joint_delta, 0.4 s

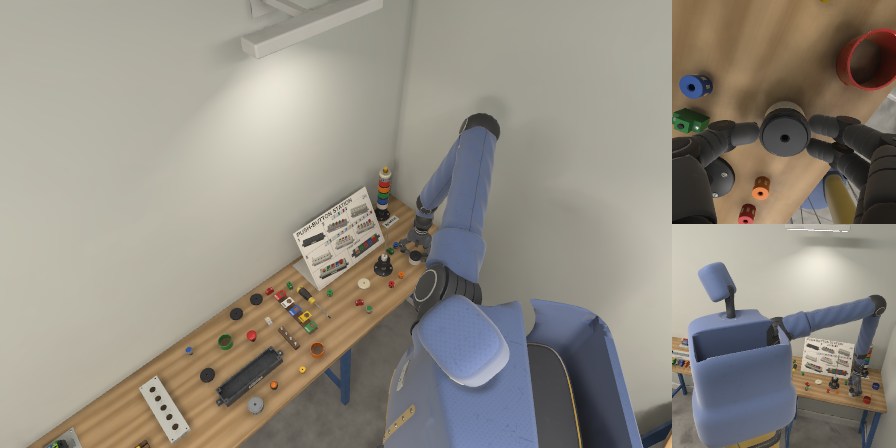R joints 30 107 -106 100 -15 4 -83, 105 -877 834, 1 0 -100, -97 23 -1, 51, tips 0 -38 161, 15 35 161, -15 36 162. Torso joints 893. Base. Camera 220 346 2386, 14 -65 -75, -98 -19 -1

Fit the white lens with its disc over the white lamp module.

R495478509432473646496511t500494508i500507510m500505508 B500500500
